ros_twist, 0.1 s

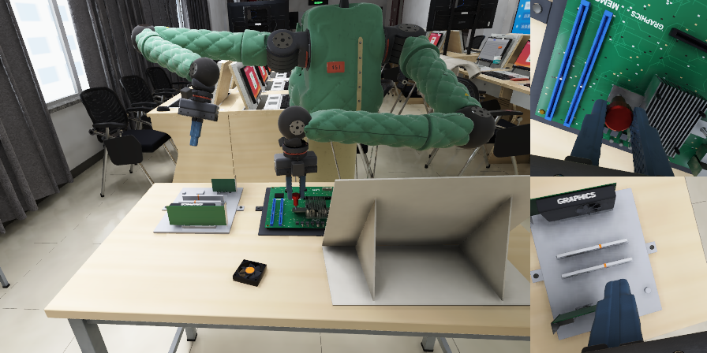R 516 -551 1010, 32 -23 -92, -14 -97 19, 0. L 643 -256 881, 0 0 -100, -7 100 0, 23. Base. Camera 1452 -335 1325, -90 -1 -43, 2 100 -5

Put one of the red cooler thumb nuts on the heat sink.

right_twist: {linear: {x: 0.000, y: 0.000, z: 0.000}, angular: {x: 0.00, y: 0.00, z: 0.00}}
right_gripper: {position: 0.000}
left_twist: {linear: {x: -0.007, y: 0.000, z: -0.020}, angular: {x: 0.00, y: 0.00, z: 0.00}}
left_gripper: {position: 0.001}
cmd_vel: {linear: {x: 0.000, y: 0.000}, angular: {z: 0.00}}
